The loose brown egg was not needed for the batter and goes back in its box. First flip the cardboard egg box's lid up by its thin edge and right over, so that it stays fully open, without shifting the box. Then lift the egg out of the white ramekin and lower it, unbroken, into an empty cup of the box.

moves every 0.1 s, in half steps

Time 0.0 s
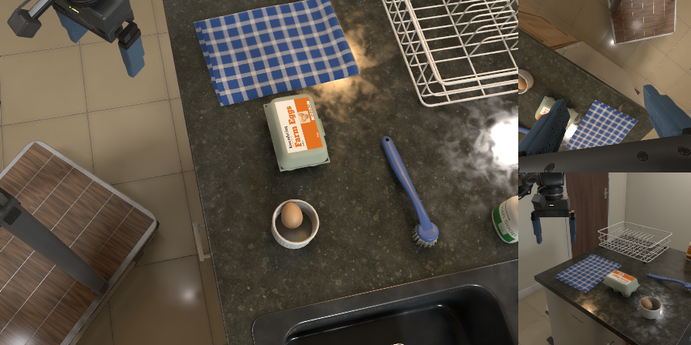C567 R453663363499600500416499554094e454626450

R499498498
R511506502496496501500
R530518507491488504500
R555534516483480508500
R574548522477472510500
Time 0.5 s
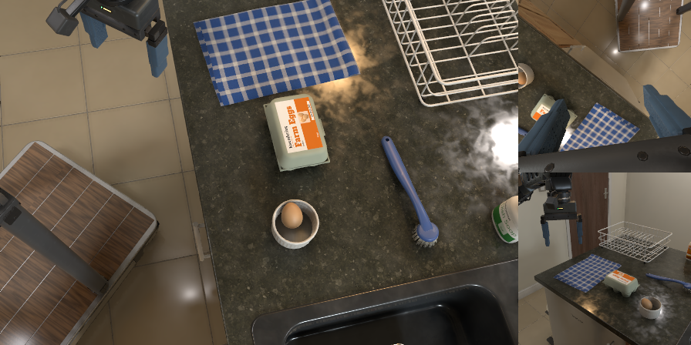C567 R463669366496599491410500544094e454632455

R588554527473468510500
R594556525473466510500
R595554526473466510500
R596554525472466509500
R598554527472466509500
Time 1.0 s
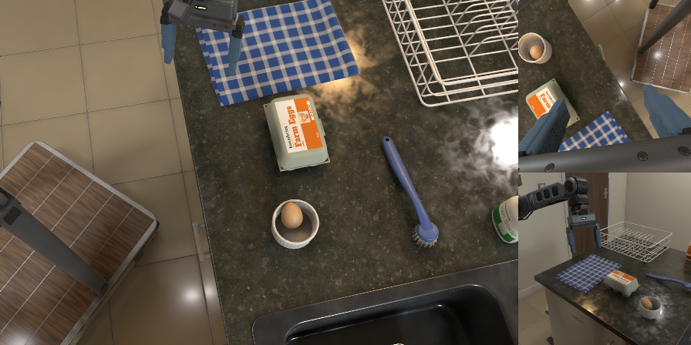C567 R488685373493593463401498514094e451655468

R598554527471466512500
R599552528471466512500
R599552528472466509500
R600552530472466509500
R600552530473464510500
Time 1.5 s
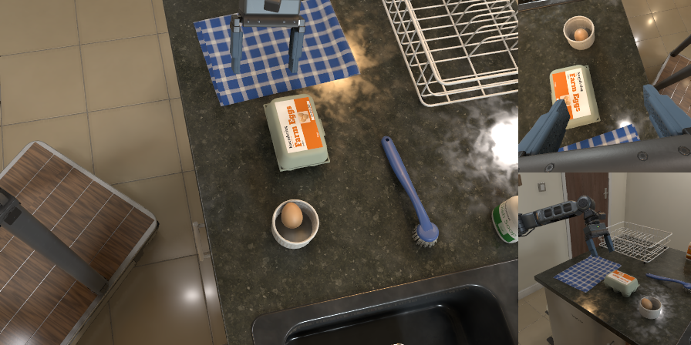C567 R516700382499579438402486484094e448676471

R602552529473464510500
R602552529473466510500
R593562520473466510500
R578578507472466509500
R554580495478472507500
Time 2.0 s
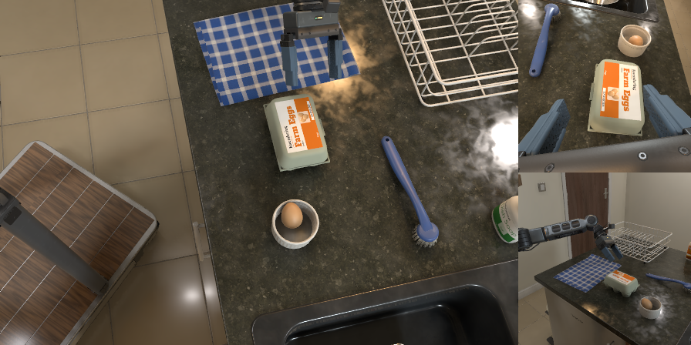C567 R540719387514561422413469461094e449692465

R528570487485482504500
R512546486491490502500
hold
R499498496500498500500
hold
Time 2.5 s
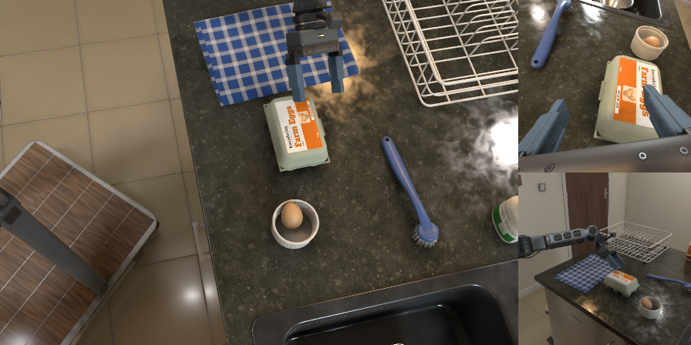C567 R543727385518557420417465457094e448701461

hold
R498498491499496506500
R499500478496488518500
R498502471494482525500
R499502468495480526500
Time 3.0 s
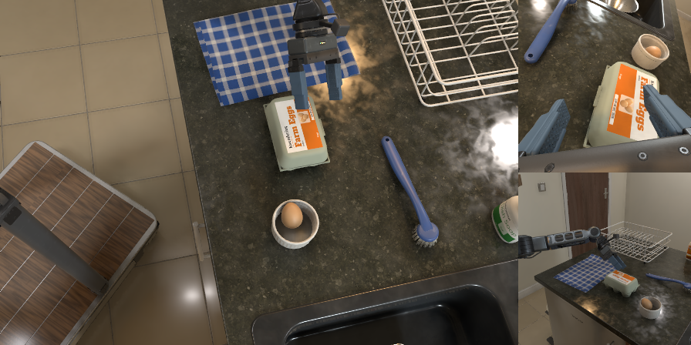C567 R543728381518557420427453450094e449700460

R500504470495482526500
R501504472495482526500
R501506472495480526500
R501506472495480526500e508506484
R498510474496486521500
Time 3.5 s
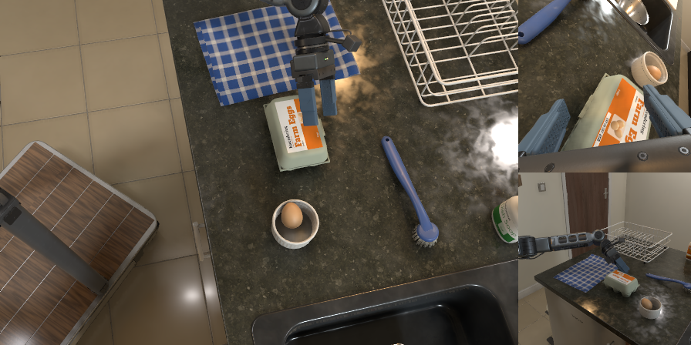C567 R544731373517558420451435442094e451700456

R494516479497494510500
R491514484500498503500
R488506487
R491492492
R495484496
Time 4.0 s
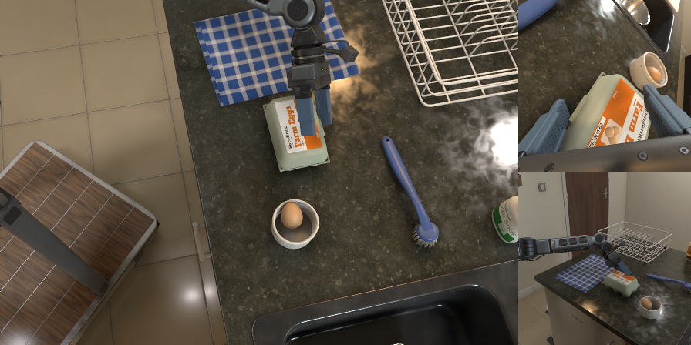C567 R543733370517558420454433442094e451702455

R496476498
R494470499
R490460497
R488452497
R482446496
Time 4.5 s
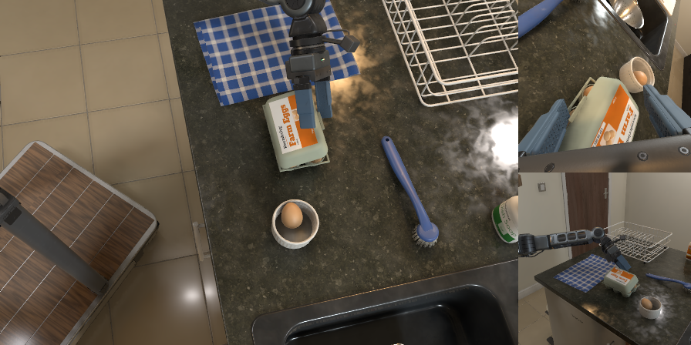C567 R541725369517558420454433442094e452698458

R475442494
R464442492
R454446489
R446452488
R439456486
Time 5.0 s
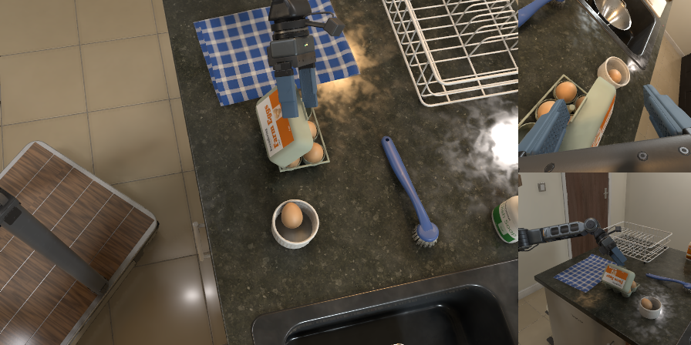C567 R529710367517558420454433441094e449693465

R431464484
R427472482
R424484482
R421498482499500498500
R420512483
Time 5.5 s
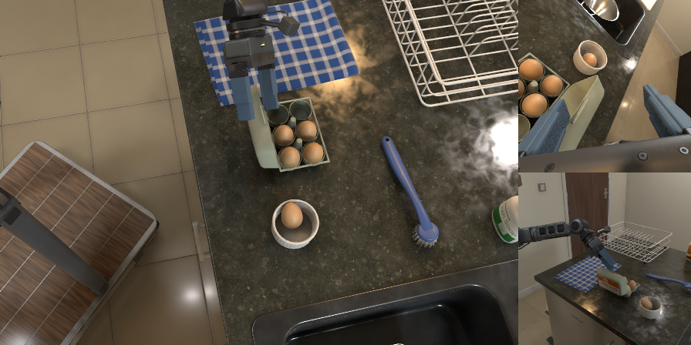C567 R509707362518557420454433442094e442692474

R425524484e467528520
R446524488
R475510494
hold
hold
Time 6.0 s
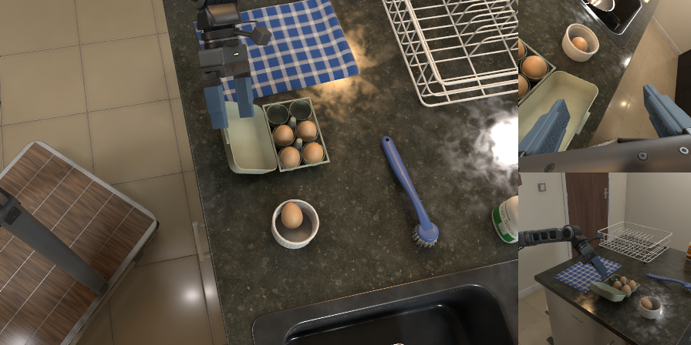C567 R500711361518557420454433442094e436696477

R499498498
hold
hold
R498496497
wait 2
R499498496502502499460
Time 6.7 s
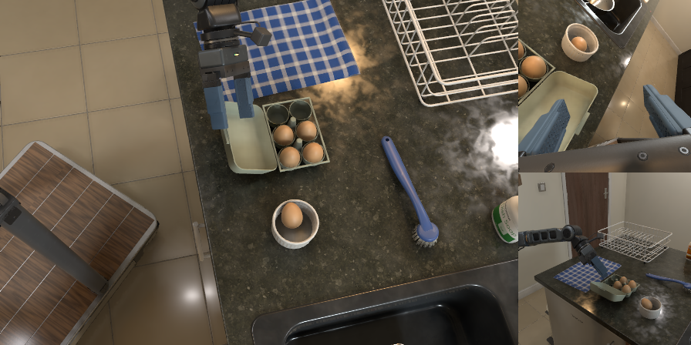C567 R500711360517557420453433442094e437696477

R511502482509508496460
R526508465519514488460
R542516446528522481500
R552524433535526476460
R555524426536528475462
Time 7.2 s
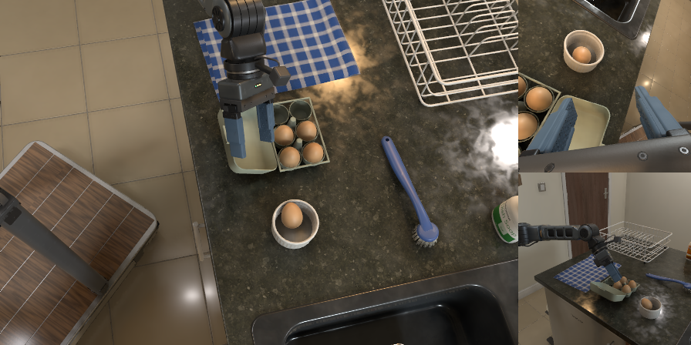C567 R511716348513572432434455439070e451686464

R555524426539530476500
R556524428539530476500
R556524428538530474500
R553530430538530474500
R549534436535526476500
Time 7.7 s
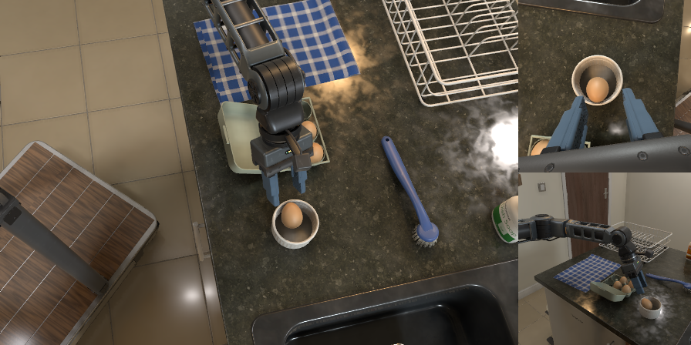C567 R526724329515589457412493453046e468672433

R536540451521516484500
R520540467
R508526484502500499500
hold
hold
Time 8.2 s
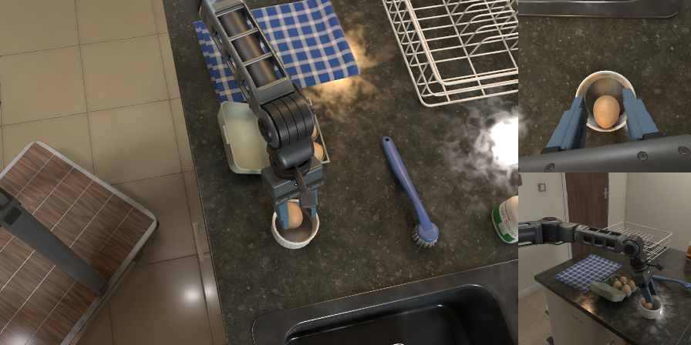C567 R530731322517591462410499457046e471672419

hold
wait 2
R497496502
R495496504
R497496502
hold
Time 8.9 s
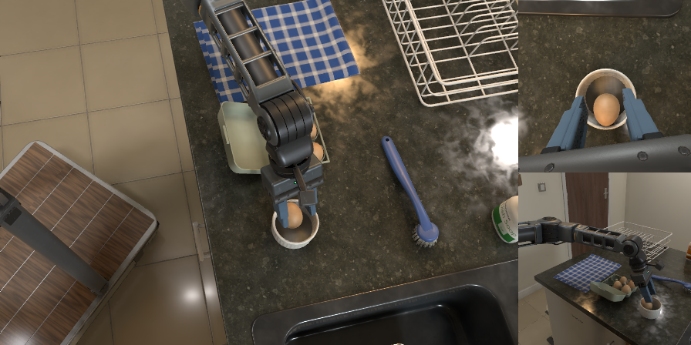C567 R530731323518591462410499457046e471672420

hold
hold
R497500500499504498500
R496504501500506497500
R495508504502508499500
R496508501500508500500
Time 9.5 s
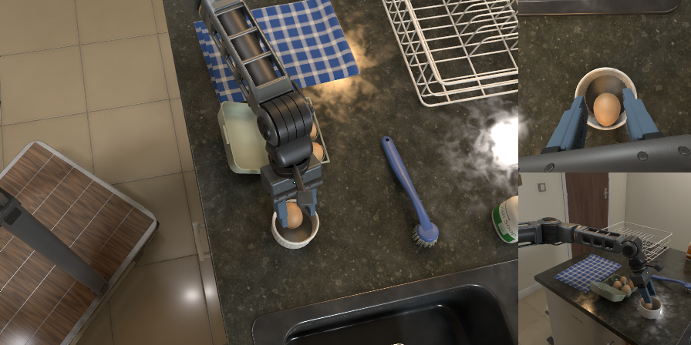C567 R530732324517591462408500460046e470673421

R497508502500508500500
R497506502499508498500
R497506502499508498500
R497506500
R499508496
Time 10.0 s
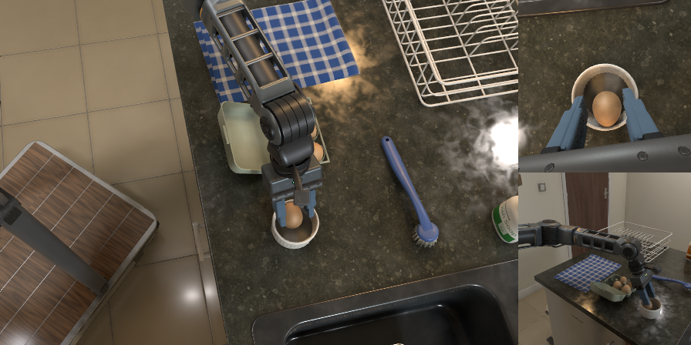C567 R530735324515590460406500466046e470676421

R498508494
R498506494
R499506496
R498508497
R497508500
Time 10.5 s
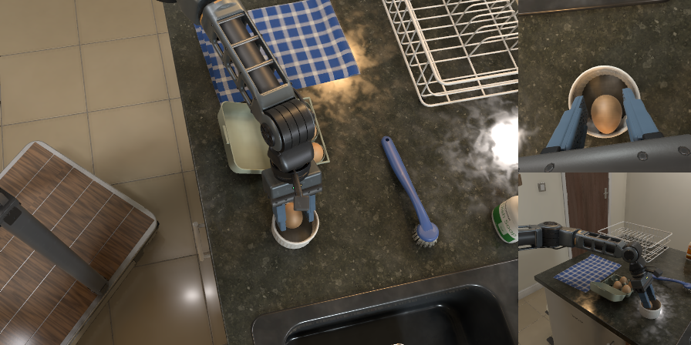C567 R530738323515590460406500466046e470678420

R497506502
hold
R498498501
R498498501500500500497
hold
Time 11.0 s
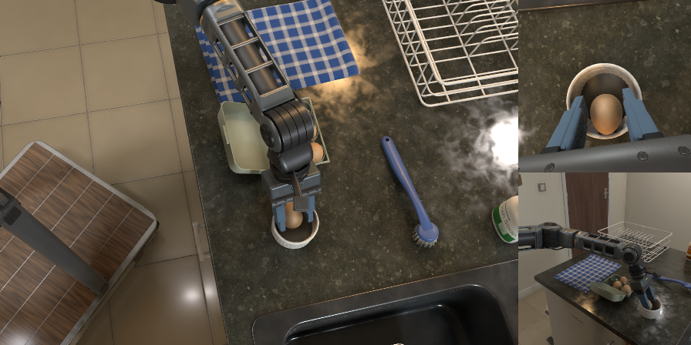C567 R530740323515590460406500466046e470678420

hold
hold
R497496500502500499497
hold
R496496498500500500497
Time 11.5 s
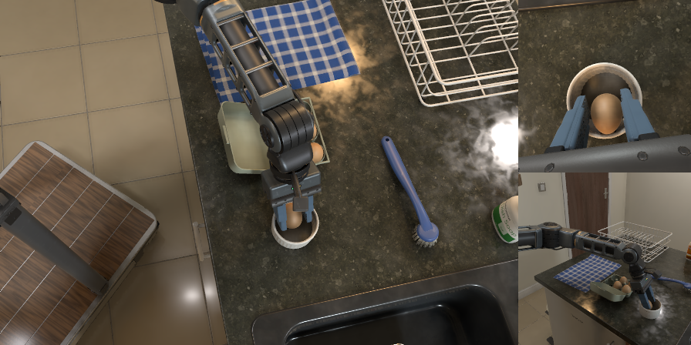C567 R530740323515591460406501466041e470678420

hold
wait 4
R499496498
R498496497
hold
hold
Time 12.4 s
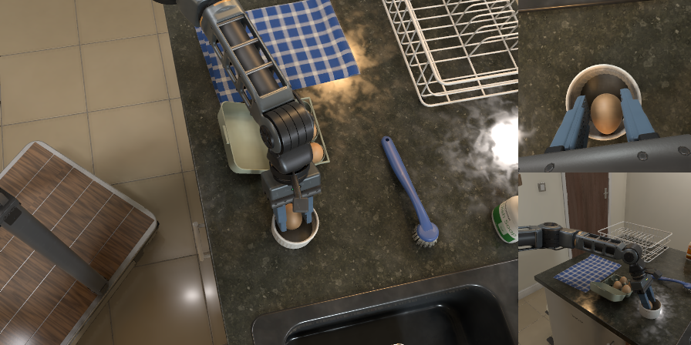C567 R530740323515590460406500466041e470678420

R499492498
R499478496
R501458492
R502434493501490502500
R501420502502478506500
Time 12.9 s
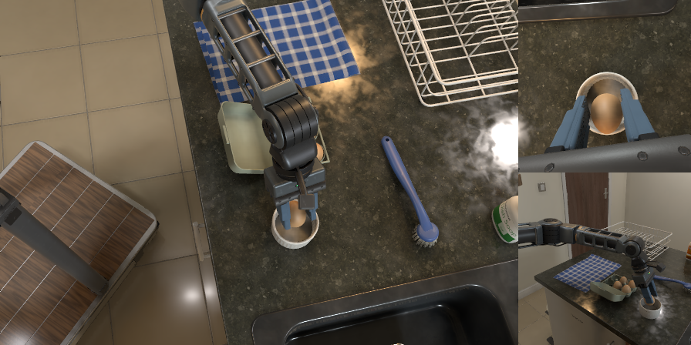C567 R531730322516591461408500461041e471674419

R504436529504458512500
R512466556505440516500
R515488576505434516500
R515498586505432516500
R513500590504432519500
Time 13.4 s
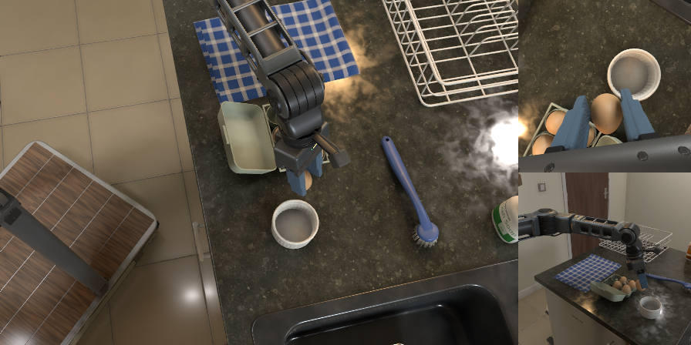C567 R535724340520595476444491418041e470665426

R512500589504432519500e494494535
R511502592506430518500
R510502593506432518500
R507500592506432518500
R506500595506432518500
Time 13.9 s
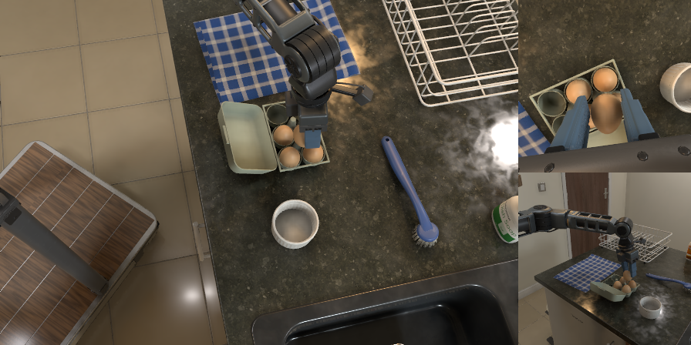C567 R538725363514599490500490401041e468662434

R504500592506432518500
R504502592506432518500
R502502583505438516500
R500500570505448514500
R498496541503468508500
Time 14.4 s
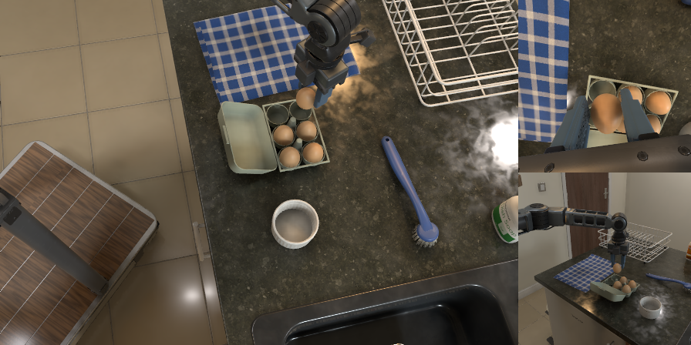C567 R539727387500600500559500420041e466662440

hold
hold
hold
R493520498500500500500
R490542497500498500500
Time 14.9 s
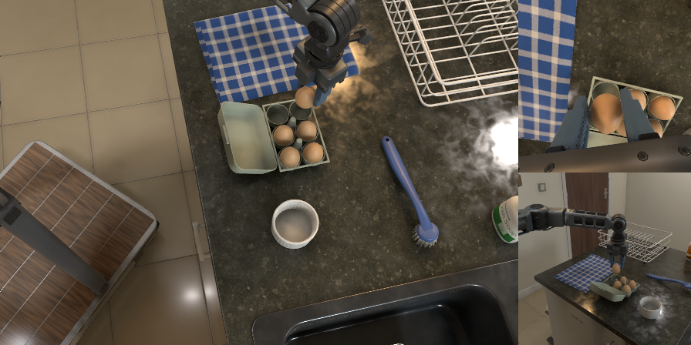C567 R539728388500600500561500421041e466662440

R493548498
R496540498
R496534498
R497524500
R497512500
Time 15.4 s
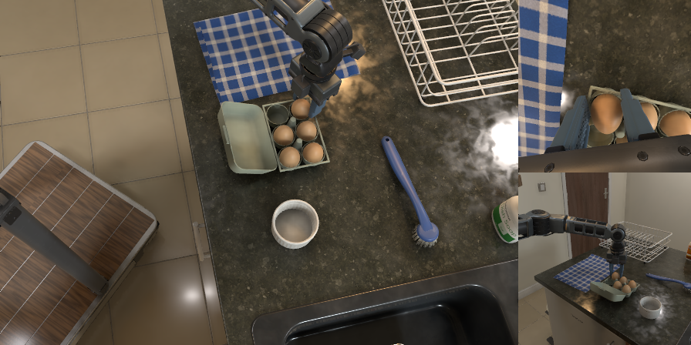C567 R538740388500600500562500421041e466668440

hold
hold
hold
R497496500500498500506
hold
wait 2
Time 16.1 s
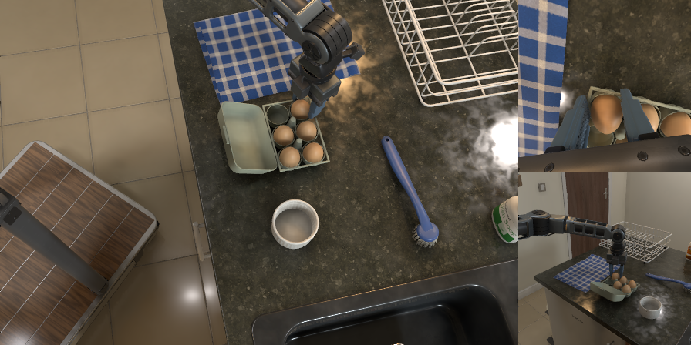C567 R538741388500600500562500422041e466669440

hold
hold
R499484498
R499464498
R490442500
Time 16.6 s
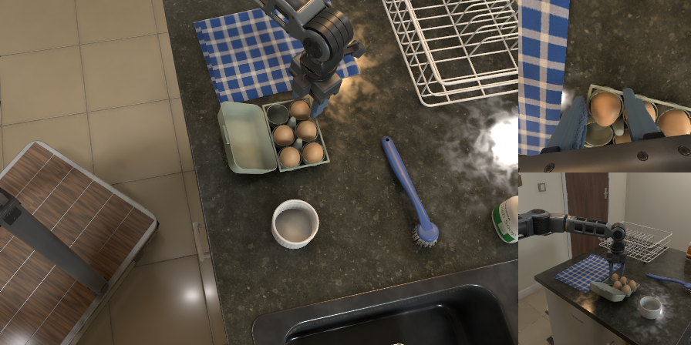C567 R539737387500600500562500422047e466667440

R477424502
R465414504500500500523
R456412505500500500500
R454420505
R457430502
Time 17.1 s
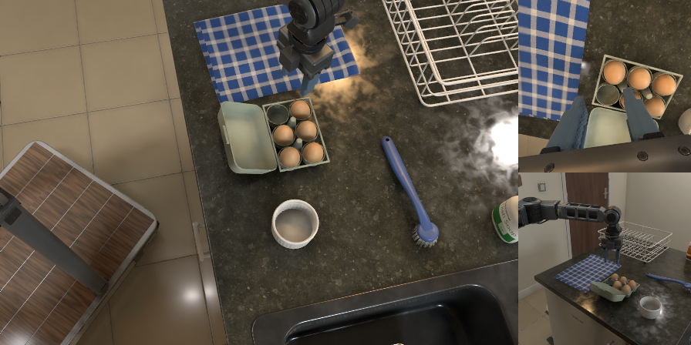C567 R530717389500600500562500422047e463655449

R470450503
R486474501
hold
hold
hold
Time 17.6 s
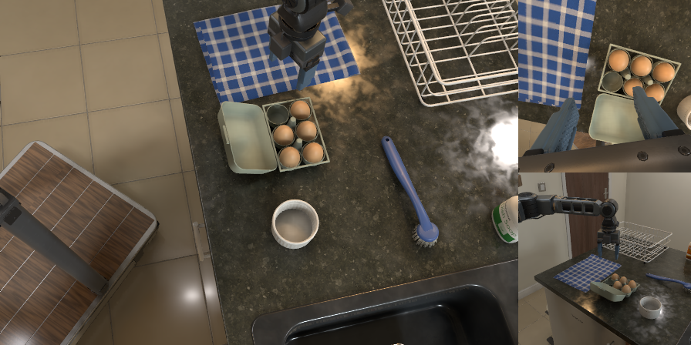C567 R526710389500600500562500422070e461651451

hold
hold
hold
hold
R497496500
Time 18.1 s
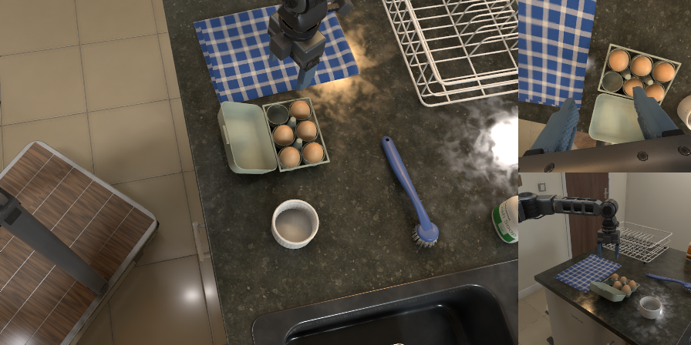C567 R526710389500600500562500422070e461651451

hold
hold
hold
hold
hold
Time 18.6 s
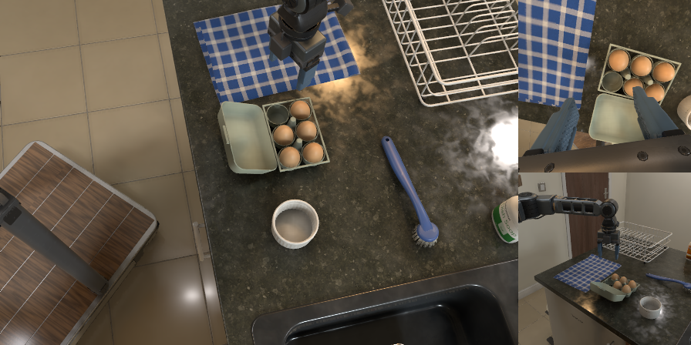C567 R526710389500600500562500422070e461651451

done
